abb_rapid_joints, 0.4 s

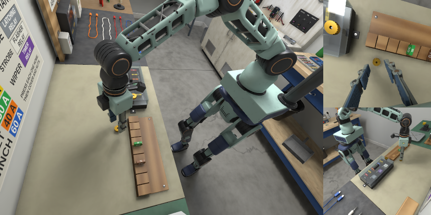R joints 22 61 39 66 -37 66 -2, 657 -18 939, -2 1 -100, -33 94 1, 46. Torso joints 419. Base. Camera 722 289 1445, -40 -50 -77, -90 38 21
MoveAbsJ [21.5,61.4,39.0,65.8,-36.8,65.8,-2.0], vmax, fine, tool0;
g_MoveTo 45.8;
Set_torso [419.0];
Set_base [0.0,0.0,0.0];

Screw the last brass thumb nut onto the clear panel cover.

MoveAbsJ [21.5,63.6,37.8,66.6,-37.4,62.4,-1.9], vmax, fine, tool0;
Set_base [-0.1,0.1,0.0];
